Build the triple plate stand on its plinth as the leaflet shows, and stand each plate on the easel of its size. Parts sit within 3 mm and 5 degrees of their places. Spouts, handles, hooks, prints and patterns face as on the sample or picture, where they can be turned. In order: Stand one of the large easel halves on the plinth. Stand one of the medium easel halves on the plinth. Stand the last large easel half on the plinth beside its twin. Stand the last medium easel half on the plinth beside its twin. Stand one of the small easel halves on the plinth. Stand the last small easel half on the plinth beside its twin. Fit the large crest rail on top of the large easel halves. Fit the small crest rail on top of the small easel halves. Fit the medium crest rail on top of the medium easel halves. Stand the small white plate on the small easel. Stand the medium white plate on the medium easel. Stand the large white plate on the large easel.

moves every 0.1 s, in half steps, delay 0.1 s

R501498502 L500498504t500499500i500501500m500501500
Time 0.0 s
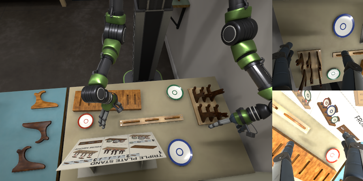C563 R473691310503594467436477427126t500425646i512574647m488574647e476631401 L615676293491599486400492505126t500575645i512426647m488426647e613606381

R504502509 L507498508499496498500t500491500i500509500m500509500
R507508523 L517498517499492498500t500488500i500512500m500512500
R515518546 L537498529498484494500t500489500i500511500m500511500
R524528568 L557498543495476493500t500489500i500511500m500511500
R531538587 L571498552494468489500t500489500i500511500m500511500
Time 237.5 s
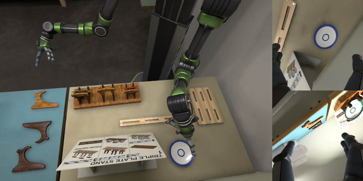C563 R353697402513527405588452498126t500427646i512572647m488571646e448665453 L560688283510598483548480415126t500597631i512404633m488404633e577673379

L540584446514488510500t500495503i500506503m500505503
L541590446514488510500t500498501i500501501m500501501
L541592444515488511500t500493505i500505503m500506503
L540592448515488511500t500490506i500507504m500508504
L533586457512490508500t500500501i500501501m500501501
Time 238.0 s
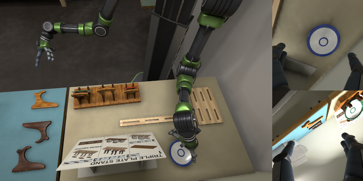C563 R353697402513527405588452498126t500427646i512572647m488571646e448665453 L567705273504600494556492417126t500588637i512413638m488413638e577671372

L525578471507494506500t500501500i500502501m500501501
L515566484503496503500t500504498i500497499m500497499
L508552493i500498499m500498499
L504532499
Lt500501499
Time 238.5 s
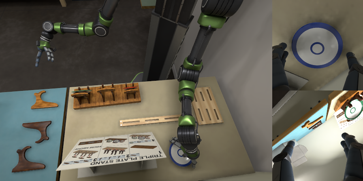C563 R353697402513527405588452498126t500427646i512572647m488571646e448665453 L572720267500600500560500420126t500586639i512415640m488415640e578669366

hold
L501502502
hold
hold
hold
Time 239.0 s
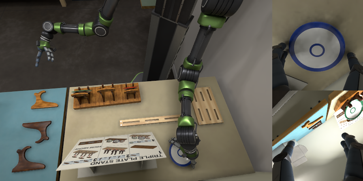C563 R353697402513527405588452498126t500427646i512572647m488571646e448665453 L571722267500600500560499420126t500587638i512414639m488414639e578669366

Lt500497502i500504503m500505503
L501500504t500496503i500505504m500506504
L501500504501502502500t500496503i500505504
Lt500496503i500507504m500505503
L503500501t500495503i500508504m500506503
L502500499500500500500t500495503i500508503m500505503
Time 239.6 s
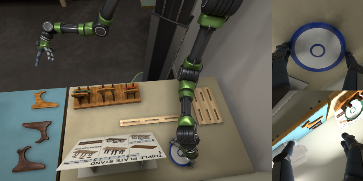C563 R353697402513527405588452498126t500427646i512572647m488571646e448665453 L571722267500600500560500420126t500583641i512419643m488420643e578669366

Lt500494503i500507502m500505503
Li500505502m500503501
Lt500483506i500513505m500512504
Lt500472508i500522507m500520506
Lt500468508i500526507m500523506
Li500527507m500524506
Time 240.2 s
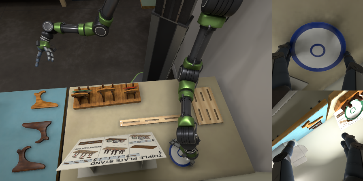C563 R353697402513527405588452498126t500427646i512572647m488571646e448665453 L571722267500600500560500420126t500578644i512424645m488424645e578669366

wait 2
L503500503
L503496503
L503492503
L503486501
L502478499
R503498501 L502474499
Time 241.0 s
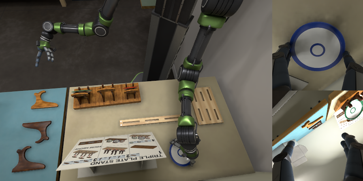C563 R353697402513527405588452498126t500427646i512572647m488571646e448665453 L571721267500600500560500420126t500577644i512425646m488425645e578669366

L503474501t500468507i500529505m500528506
L503478501t500478501i500519500m500518502
L503480501t500484499i500513498m500513500
Lt500517494i500485495m500487495
Lt500520495i500488496m500485495
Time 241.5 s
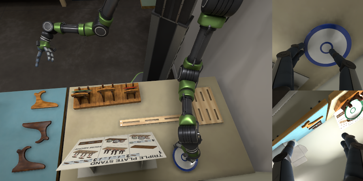C563 R353697402513527405588452498126t500427646i512572647m488571646e448665453 L571717267500600500560500420069t500541651i512456651m488454652e578669366

Lt500514496i500493497m500489496
Li500500498m500498498
Lt500497499i500503499m500503499
Lt500496500i500504500m500504500
Lt500496500i500505500m500505500
Lt500495500i500505500m500505500
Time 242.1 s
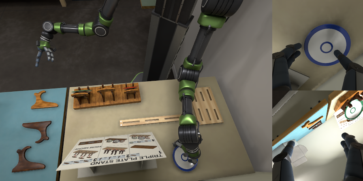C563 R353697402513527405588452498126t500427646i512572647m488571646e448665453 L571716267500600500560500420088t500553646i512450647m488446647e578669366

Lt500496500i500505500m500505500
Lt500496500i500505500m500505500
Lt500495500i500505500m500505500
Li500505500m500505500
Lt500495500i500505500m500505500
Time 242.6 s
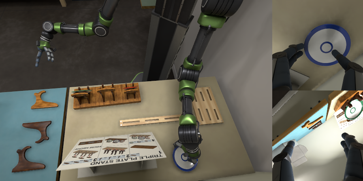C563 R353697402513527405588452498126t500427646i512572647m488571646e448665453 L571716267500600500560500420075t500547646i512457647m488453647e578669366

Lt500495500i500505500m500505500
Lt500495500i500505500m500505500
Lt500495500i500505500m500505500
Lt500495500i500505500m500505500
Lt500495500i500505500m500505500
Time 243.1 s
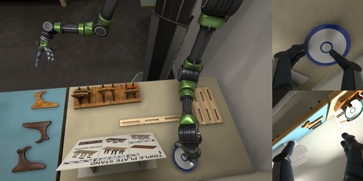C563 R353697402513527405588452498126t500427646i512572647m488571646e448665453 L571716267500600500560500420061t500540646i512464647m488460647e578669366

Lt500495500i500505500m500505500
Lt500495500i500505500m500505500
Lt500495500i500505500m500505500
Lt500495500i500505500m500505500
Lt500495500i500505500m500505500
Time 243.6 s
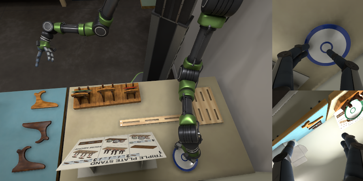C563 R353697402513527405588452498126t500427646i512572647m488571646e448665453 L571716267500600500560500420046t500533646i512471647m488467647e578669366

Lt500494500i500505500m500505500
Lt500494500i500505500m500505500
Lt500494500i500505500m500505500
Lt500494500i500505500m500505500
Lt500494500i500505500m500505500
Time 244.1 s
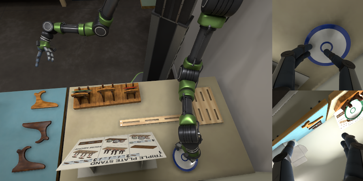C563 R353697402513527405588452498126t500427646i512572647m488571646e448665453 L571716267500600500560500420031t500524646i512478647m488474647e578669366

Lt500494500i500505500m500505500
Lt500494500i500505500m500505500
Lt500494500i500505500m500505500
Lt500494500i500505500m500505500
Lt500494500i500505500m500505500
